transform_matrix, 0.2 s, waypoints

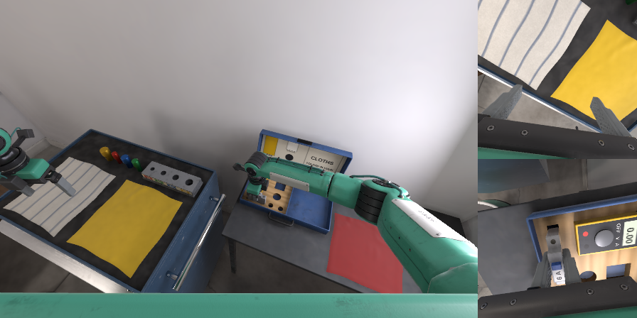R 584 -73 57, -3 -6 -100, 93 -37 0, 18. L 440 545 322, 0 0 -100, 0 -100 0, 110. Base. Head 0 49. Camera 132 4 827, 65 0 -76, 0 -100 0
right matrix: 0.366 0.930 -0.027 0.584 0.928 -0.367 -0.059 -0.073 -0.065 -0.004 -0.998 0.057; gripper: 0.018
left matrix: 1.000 0.001 -0.002 0.440 0.001 -1.000 -0.002 0.545 -0.002 0.002 -1.000 0.322; gripper: 0.110
base: 0.000 0.000 0.000
head: 0.002 0.860

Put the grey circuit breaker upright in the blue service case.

right matrix: 0.367 0.930 -0.022 0.583 0.928 -0.368 -0.061 -0.076 -0.065 0.002 -0.998 0.053; gripper: 0.000
left matrix: 1.000 0.001 -0.001 0.440 0.001 -1.000 -0.001 0.545 -0.001 0.001 -1.000 0.322
head: 0.004 0.859
